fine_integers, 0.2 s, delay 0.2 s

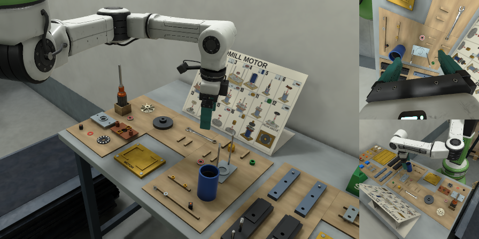R 742 -173 202, 0 0 -100, 87 49 0, 94. Base. Camera 112 -620 686, 63 56 -55, 68 -73 3
74155,-17279,20215,-15858,-27088,8,9400,0,0,0

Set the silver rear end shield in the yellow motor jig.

76690,-23046,17568,-21247,-23118,38,9400,2,-2,-4
